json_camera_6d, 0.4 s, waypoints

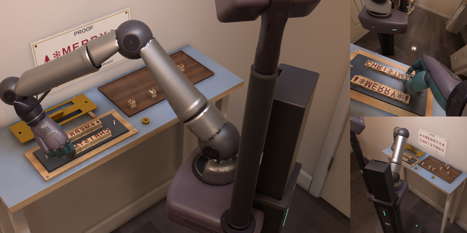R -306 95 1362, 19 50 85, 62 61 -50, 5, tips 16 32 124, 17 60 126, 7 45 62, -11 43 56, -22 42 51. Base. Camera 1013, 2 -75 -66
{"arm": {"position": [-0.306, 0.095, 1.362], "rotation": [0.764, -0.617, 0.189, 0.616, 0.610, -0.498], "gripper": 0.005, "thumb": [0.016, 0.032, 0.124], "index": [0.017, 0.060, 0.126], "middle": [0.007, 0.045, 0.062], "ring": [-0.011, 0.043, 0.056], "little": [-0.022, 0.042, 0.051]}, "base": [0.000, 0.000, 0.000]}

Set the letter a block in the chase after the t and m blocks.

{"arm": {"position": [-0.307, 0.098, 1.366], "rotation": [0.740, -0.640, 0.207, 0.623, 0.536, -0.570], "gripper": 0.000, "thumb": [0.018, 0.047, 0.119], "index": [0.018, 0.045, 0.120], "middle": [0.007, 0.045, 0.062], "ring": [-0.011, 0.043, 0.056], "little": [-0.021, 0.040, 0.052]}, "base": [0.000, 0.001, 0.000]}
